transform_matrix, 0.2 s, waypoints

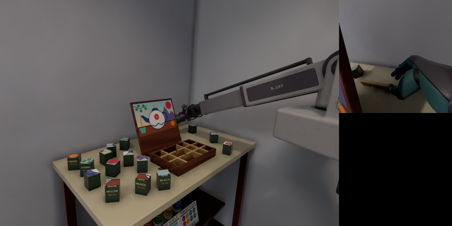R 731 356 45, -43 69 -58, 85 52 0, 20, tips 15 30 122, 23 65 123, 6 65 123, -8 32 79, -18 32 71. Base. Camera -277 740 390, 90 -38 -22, -38 -92 4
matrix: -0.302 0.851 -0.429 0.731 0.494 0.525 0.693 0.356 0.815 -0.003 -0.580 0.045; gripper: 0.020; thumb: 0.015 0.030 0.122; index: 0.023 0.065 0.123; middle: 0.006 0.065 0.123; ring: -0.008 0.032 0.079; little: -0.018 0.032 0.071
base: 0.000 0.000 0.000

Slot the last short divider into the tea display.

matrix: -0.308 0.846 -0.435 0.725 0.496 0.533 0.685 0.365 0.811 -0.005 -0.584 0.033; gripper: 0.021; index: 0.022 0.066 0.123; middle: 0.007 0.065 0.123; ring: -0.008 0.031 0.078; little: -0.018 0.032 0.070
